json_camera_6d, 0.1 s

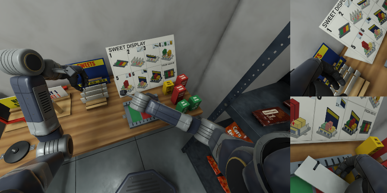R 6 57 709, -7 59 81, 46 -70 55, 54, tips 15 12 124, 24 81 125, 6 82 125, -10 40 66, -21 39 59. L -276 -44 537, 0 62 79, -18 77 -61, 14, tips 15 -32 124, 24 -61 126, 6 -61 126, -10 -40 67, -21 -39 60. Base. Camera 615, 0 -62 -78
{"right": {"position": [0.006, 0.057, 0.709], "rotation": [-0.885, -0.407, 0.226, 0.460, -0.698, 0.548], "gripper": 0.054, "thumb": [0.015, 0.012, 0.124], "index": [0.024, 0.081, 0.125], "middle": [0.006, 0.082, 0.125], "ring": [-0.010, 0.040, 0.066], "little": [-0.021, 0.039, 0.059]}, "left": {"position": [-0.276, -0.044, 0.537], "rotation": [0.983, 0.145, -0.112, -0.183, 0.773, -0.607], "gripper": 0.014, "thumb": [0.015, -0.032, 0.124], "index": [0.024, -0.061, 0.126], "middle": [0.006, -0.061, 0.126], "ring": [-0.010, -0.040, 0.067], "little": [-0.021, -0.039, 0.060]}, "base": [0.000, 0.000, 0.000]}

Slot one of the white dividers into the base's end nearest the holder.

{"right": {"position": [0.006, 0.058, 0.710], "rotation": [-0.885, -0.407, 0.226, 0.460, -0.697, 0.550], "gripper": 0.043, "thumb": [0.015, 0.018, 0.124], "index": [0.024, 0.076, 0.125], "middle": [0.006, 0.076, 0.125], "ring": [-0.010, 0.040, 0.066], "little": [-0.021, 0.039, 0.059]}, "left": {"position": [-0.276, -0.044, 0.537], "rotation": [0.983, 0.145, -0.112, -0.183, 0.773, -0.607], "gripper": 0.014, "thumb": [0.015, -0.032, 0.124], "index": [0.024, -0.061, 0.125], "middle": [0.006, -0.061, 0.126], "ring": [-0.010, -0.040, 0.066], "little": [-0.021, -0.039, 0.060]}, "base": [0.000, 0.000, 0.000]}
